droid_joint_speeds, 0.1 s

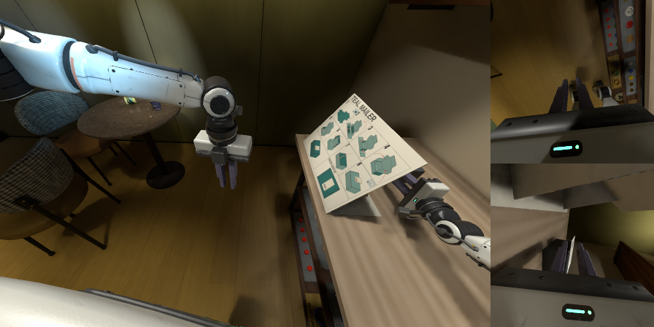R joints 40 59 -66 69 -103 -19 87, 682 -445 82, 98 13 -16, 15 2 99, 24. L joints 114 31 -117 104 107 -72 66, 439 130 153, 0 0 -100, 0 -100 0, 20. Torso joints 370. Base. Head 12 45. Camera 150 17 542, 69 15 -71, 21 -98 0

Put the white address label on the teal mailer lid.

[0.58, -0.50, -0.48, -0.83, -0.68, -0.01, 0.80, 0.84, -0.02, -0.01, 0.00, -0.04, 0.01, 0.00, -0.03, 0.84, 0.000, 0.000, 0.000, 0.00, 0.00, 0.00]
